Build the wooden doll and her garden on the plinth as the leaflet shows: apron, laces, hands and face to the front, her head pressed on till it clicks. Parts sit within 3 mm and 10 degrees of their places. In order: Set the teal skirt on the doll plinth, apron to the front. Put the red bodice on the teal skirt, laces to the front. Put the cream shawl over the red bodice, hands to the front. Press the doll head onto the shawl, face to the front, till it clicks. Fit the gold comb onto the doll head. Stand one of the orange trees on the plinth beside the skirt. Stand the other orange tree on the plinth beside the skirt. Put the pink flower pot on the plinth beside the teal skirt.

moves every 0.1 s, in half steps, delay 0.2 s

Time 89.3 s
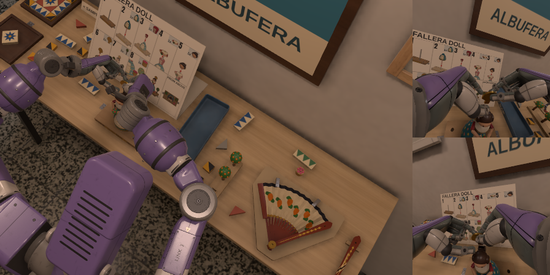C563 R457790440447571546565500576000t515541625i516556626m506544567r490541559e512768339 L450793445567565464454498411018t516476624i515430625m507457574r490460566e358780386

L457460522
L465466518
Rt502507498m500500499r500501499 L479480511
hold
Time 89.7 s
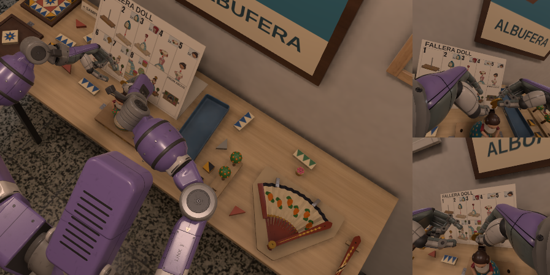C563 R457790440447571546565500576000t515541625i516556626m506544567r490541559e512768339 L441785449567565463454498411018t516476624i515430625m507457574r490460566e359779387

hold
hold
R496504499500502498500
R494508499501506494500
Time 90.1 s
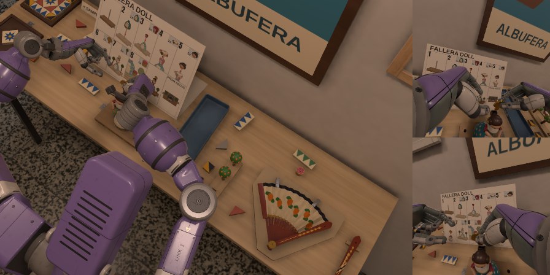C563 R457790440447571546565500576000t516541625i516556626m506544566r490542559e512768339 L440783450567565463454498411018t516476624i515430625m507457574r490460566e359779387

R495510497502506492500
R495508497502506492500
hold
R498502500500502498500
